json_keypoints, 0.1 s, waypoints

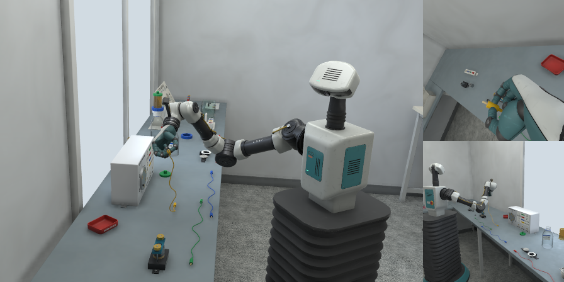R 524 -273 350, -6 93 -37, 88 -12 -46, 0, tips 18 35 106, 19 55 108, 6 45 62, -10 43 56, -22 42 51. Base. Camera 1076 1071 896, -45 -84 -32, -89 46 5
{"arm": {"points": [531.2, -384.5, 394.5, 514.9, -272.0, 354.6, 532.5, -274.5, 345.4], "thumb": [18.3, 35.4, 106.3], "index": [18.7, 55.3, 108.5], "middle": [6.4, 44.9, 62.4], "ring": [-9.9, 42.7, 56.0], "little": [-21.8, 41.7, 50.9]}, "base": [0.0, 0.0, 0.000]}

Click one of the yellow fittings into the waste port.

{"arm": {"points": [540.0, -383.3, 463.3, 516.1, -265.3, 458.7, 534.1, -263.9, 448.2], "thumb": [21.4, 61.3, 85.3], "index": [25.8, 26.4, 82.3], "middle": [6.4, 44.6, 63.1], "ring": [-9.9, 42.3, 56.1], "little": [-21.1, 40.8, 51.5]}, "base": [0.0, -0.3, 0.000]}
